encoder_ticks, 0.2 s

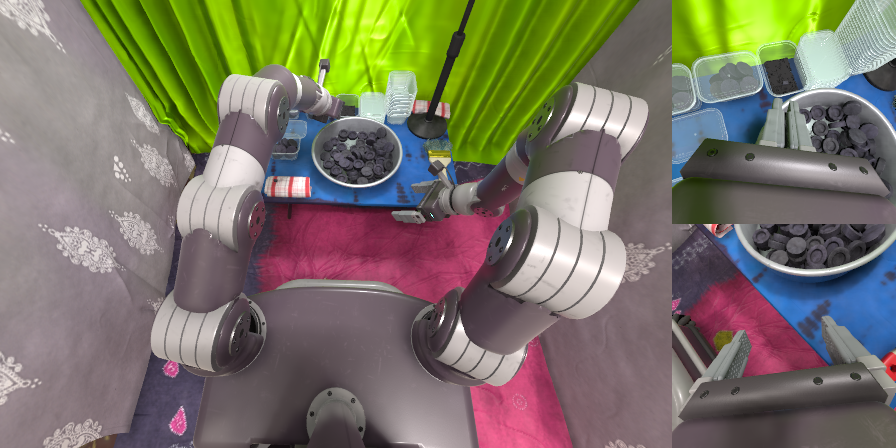R joints 22 22 45 104 92 42 12, 423 -178 59, 39 56 -73, 83 -55 2, 94. L joints -11 60 3 68 56 12 114, 710 25 107, 61 -30 -73, -43 -90 1, 8. Torso joints 134. Camera 5 2 739, 45 2 -89, 3 -100 0
2302,2295,2558,3229,3097,2522,2187,94,1926,2736,2083,2818,2686,2189,3346,8,134

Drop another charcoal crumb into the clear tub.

2302,2296,2557,3229,3096,2523,2188,94,1918,2878,2044,2644,2708,2200,3333,8,134
